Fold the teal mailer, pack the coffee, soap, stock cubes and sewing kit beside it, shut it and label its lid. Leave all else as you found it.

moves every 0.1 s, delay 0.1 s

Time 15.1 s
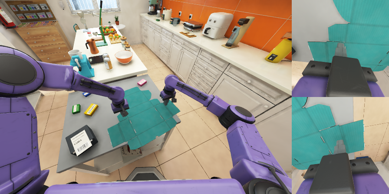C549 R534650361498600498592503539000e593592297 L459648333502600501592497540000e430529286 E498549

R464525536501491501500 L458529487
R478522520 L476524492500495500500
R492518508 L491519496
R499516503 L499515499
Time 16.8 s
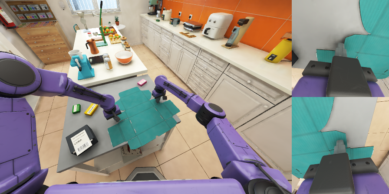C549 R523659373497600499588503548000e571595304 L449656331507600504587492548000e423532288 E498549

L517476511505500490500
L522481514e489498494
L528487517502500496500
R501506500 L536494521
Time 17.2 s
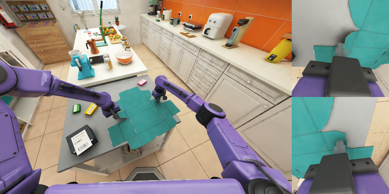C549 R524659373497600499588503548000e571595304 L452649333517598509586481547000e416529284 E498549

L542501525
L544511526499500501500
L539514523499500502500
L533522518497500505500
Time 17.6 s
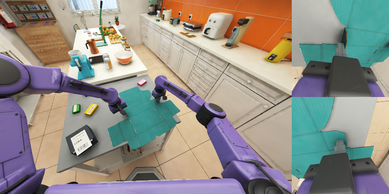C549 R523659372497600499588503548000e571595304 L463647339518598510586480547000e422531287 E498549

L526528514495500509500
L518529510494500510500
R501504500 L511525506495500510500
R501496500 L505517503
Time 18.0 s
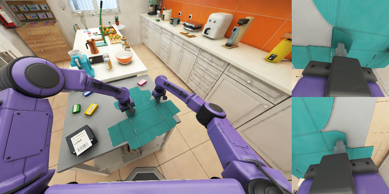C549 R523659372497600499588503548000e571595304 L472655344510599506587488548000e435538294 E498549

R503489502
R515490508500500499500e505497499
R527496515
R528507516
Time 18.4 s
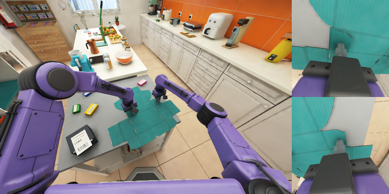C549 R524656373497600499588503548000e572594304 L473657344505600503587494548000e439541296 E498549

R518513511
R503511503
R493507497
R491503496
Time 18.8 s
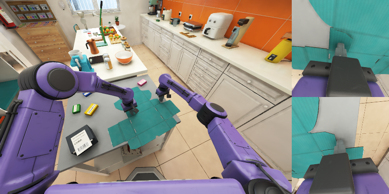C549 R530659376498600499588503548000e571595304 L473657344505600503587494548000e439541295 E498549

R494501498
R493496498498499504500
R493490498496499507500 L501506502500500500500
R490482496495499510500
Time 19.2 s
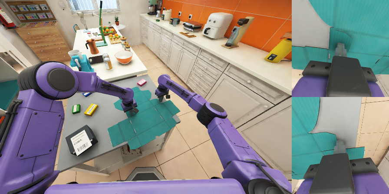C549 R530659375498600499588502548000e571595304 L473657344504600503587495548000e439541295 E498549

R487477495494500512500
R488475495494500511500e504496500
R486476493494500510500
R480482490
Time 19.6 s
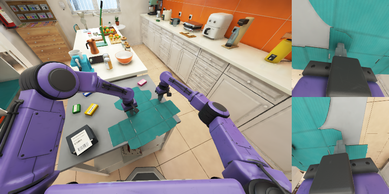C549 R527653374488599494587514548000e573593304 L473657344504600503588495548000e440541296 E498549

R475487487
R467493484
R463499481e494504500
R460507480e491506500
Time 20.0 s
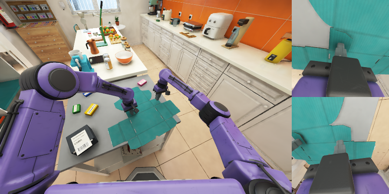C549 R520647370482598491586520548000e573592304 L473658344504600503588495548000e440541296 E498549

R462515481501500498500e488510499
R468523484503500495500e487510499
R475528488505500491500e484509499
R483529492505500490500e485508499
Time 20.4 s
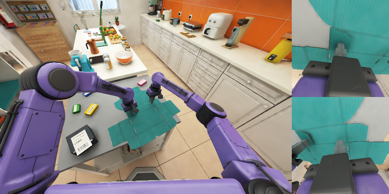C549 R508650364484598492586518548000e570595304 L473657344504600503588495548000e440541296 E498549

R490526496505500490500e486506499
hold
R499510501
hold
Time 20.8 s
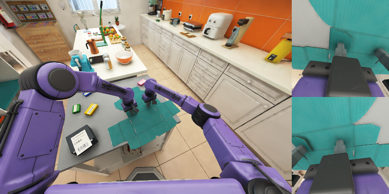C549 R504658361494600497587507548000e566597304 L473657344504600503588495548000e440541296 E498549

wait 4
R500502502
R500503503
hold
hold
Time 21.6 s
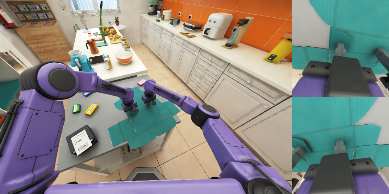C549 R504659361495600497587505548000e565597304 L473657344504600503588495548000e440541296 E498549

hold
R501494503
R503485504
R515480510
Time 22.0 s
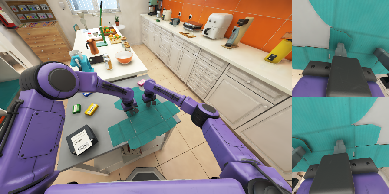C549 R504658362495600497587505548000e565597304 L473657344504600503587495548000e440541296 E498549

R529481517501500499500e515492501
R544488525e518494500
R553494530501501498500e517496499
R558499533e515496499
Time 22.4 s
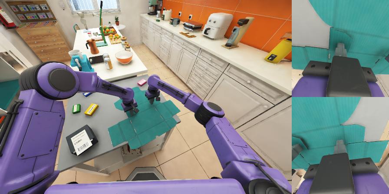C549 R512652366496600498587504548000e569594305 L473657344504600503587495548000e440541296 E498549

R557502532e512496499
R546512526500500499500e505501499
R531522518
R516526510
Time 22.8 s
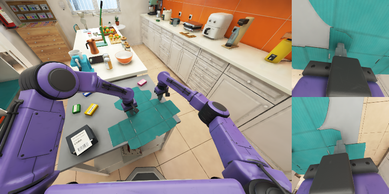C549 R528653375497600499588503548000e573593304 L473657344504600503587495548000e440541296 E498549

R507523505
R498514501
R492507497
hold
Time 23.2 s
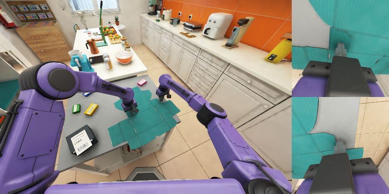C549 R530659376498600499588503548000e571595304 L473657344504600503587495548000e440541296 E498549

R494501498
R495496498498500503500
R494490498496500507500
R491482497495500510500
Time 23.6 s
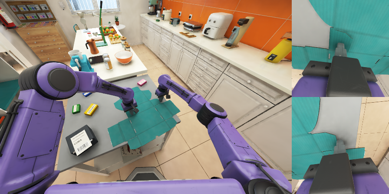C549 R530659376497600499588503548000e571595304 L473657344504600503588495548000e439541295 E498549

R488476496494500511500
R484474494494500511500e502496501
R480476491494500510500
R474482488495500508500
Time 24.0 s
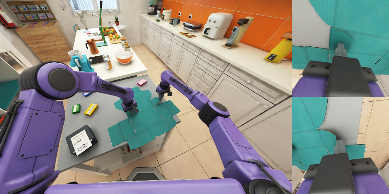C549 R528652375488599494587514547000e573593304 L473657344504600503588495548000e439541296 E498549

R468489485
R461497481
R459501480
R459506479500500500500e493507499
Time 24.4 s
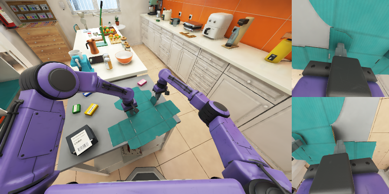C549 R519648370483598490586520547000e573592304 L473657344504600503588495548000e440541296 E498549

R462514480501500499500e490510499
R467523483503499495500e486512499
R475528488505500491500e484510499
R483529492506500490500
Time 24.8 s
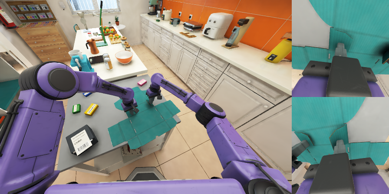C549 R508652364485599492587517547000e570595304 L473657344504600503588495548000e440541296 E498549

R490526496505500490500
R495518499
hold
hold
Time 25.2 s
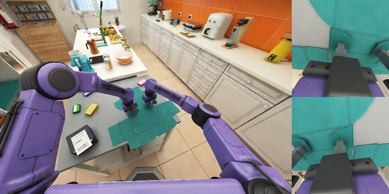C549 R504657362495600498588505548000e565596305 L473658345504600503588495548000e440541296 E498549

hold
R499499501 L500497501
R501490499 L501487498
R511481487500500500500e526495499 L505479484499500500500e496478487
R523475473e545494495 L509473467
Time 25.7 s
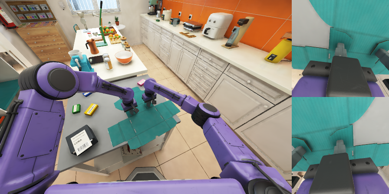C549 R504657361495600497588505548000e566595304 L473657344504600503588495548000e440540295 E498549

R538478462e560496489 L508477449
R548486459e565497483 L504484440500500501500
R554496461500500499500e563499478 L498493436
R557502464e561501473 L492499436499500501500
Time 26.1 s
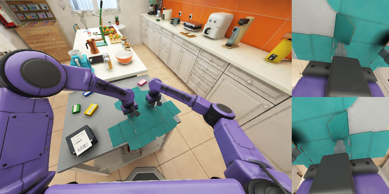C549 R513650353495600499588505548000e581594302 L475650332504600503587495548000e440530288 E498549

R558505465e559500469 L489502435
R559506465e557498465 L489503434
R559506465499500499500e553498462 L489503433499500501500
R556508466 L490504434
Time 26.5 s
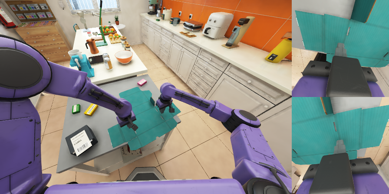C549 R530651341496600499588504548000e600594292 L473649312503600503588496548000e443521280 E498549

R545516471 L490512439
R532524477 L490521447
R518526485 L492527462
R508522492 L495528477499501500500
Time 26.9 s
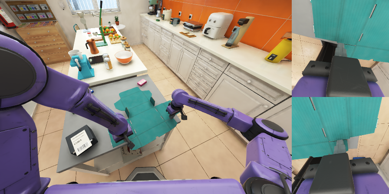C549 R545655332497600499588504548000e612594282 L470652293503600502587497548000e450517274 E498549

L498520490
R501508499 L499512496
hold
hold
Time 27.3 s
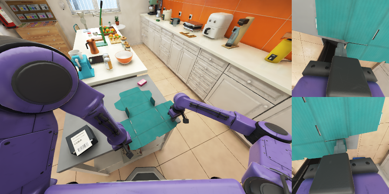C549 R547659331497600499588503548000e614594280 L469659287503600502588497548000e459522276 E498549

hold
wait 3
Le496501503
L502501501
L508502502
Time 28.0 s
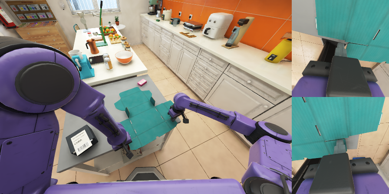C549 R547659331497600499588503548000e614594280 L469659287503600502588497548000e459522276 E498549

L513502503
hold
L510500503
L505493502501500497500
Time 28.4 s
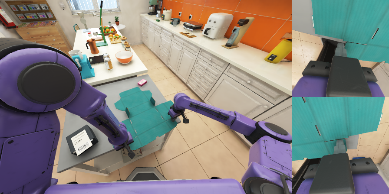C549 R547659331497600499588503548000e615594280 L472660288503600502588497548000e459522277 E498549

L503486502503500494500
L506478504505500490500
L509474505506500489500
L513473508506500489500
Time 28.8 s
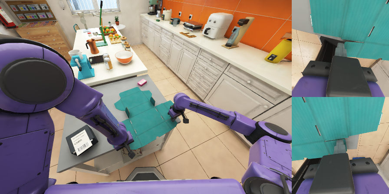C549 R547659331497600499588503548000e615594280 L473657288507600504588492548000e457520275 E498549

L518476510505500491500
L523481513503500494500
L529487517
L536493521501500498500e498505508
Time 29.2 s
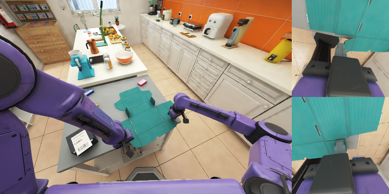C549 R547659331497600499588503548000e615594280 L476649290517598509586481547000e450515270 E498549

L540498523
L541506523500500500500
L539514522499500502500
L533523518497500506500
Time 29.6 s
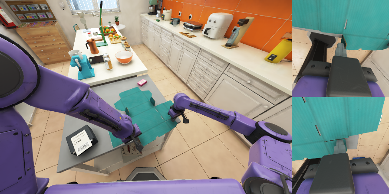C549 R547659331497600499588503548000e614594280 L487648296518598510586479547000e450517273 E498549

L526528514495500509500
L517526509494500511500
R501506499 L510519506495500509500
R501497499 L505504503496500506500
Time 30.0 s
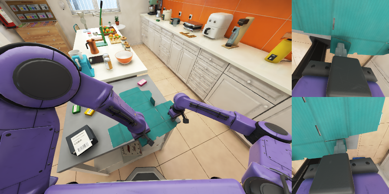C549 R547659331497600499588503548000e614594280 L496655301510599506587488548000e458525280 E498549

R504490500e503498498 L501492504498504503500
R515490504500500499500 L497486511500517502500
R524494509 L493486519500532502500
R524505509 L489489526501544502500
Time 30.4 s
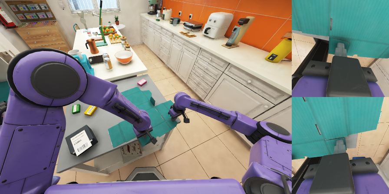C549 R548657330497600498588504548000e615594279 L497655302505600502589495544000e456527282 E498549

R517513507 L487493531500550502500
R509513504 L485496532501552502500
L484499532501553502500
R502505501 L483501531501553502500
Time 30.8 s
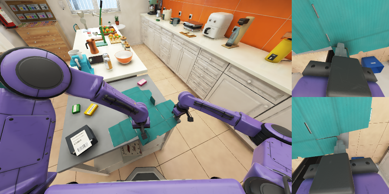C549 R554659333497600498588503548000e617593277 L493652310504600501600496497000e443531288 E498549

L483504531501553502540e463529517
L483506530500552502540e466531516
L484510527500551502540e470531514
L486516522501545502540e479530512
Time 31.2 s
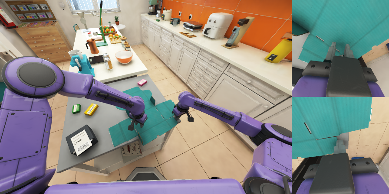C549 R554659333497600499588503548000e617593277 L489652320502600500583498444040e432540294 E498549

L490521516501538502533
L494522510501525501500
L497519506
L499513503
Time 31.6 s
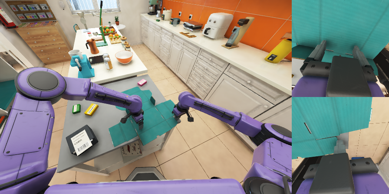C549 R555659333497600498588503548000e617593277 L485658325500600500552500414088e427549298 E498549

hold
hold
L500508501
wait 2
R502495501
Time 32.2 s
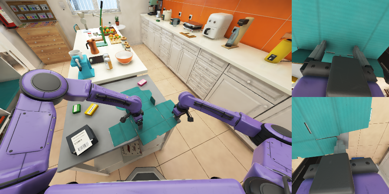C549 R554659334497600499588503548000e617593278 L484659326500600500548500412088e427550299 E498549

R502487502e502497499
R504483505
R504485509500499500500
R503499509
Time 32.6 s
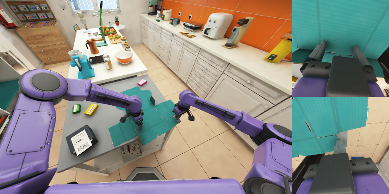C549 R555655334498600499588503548000e617593278 L484659326500600500548500412088e426550299 E498549

R502512507
R501518504
R501518502
R500512502
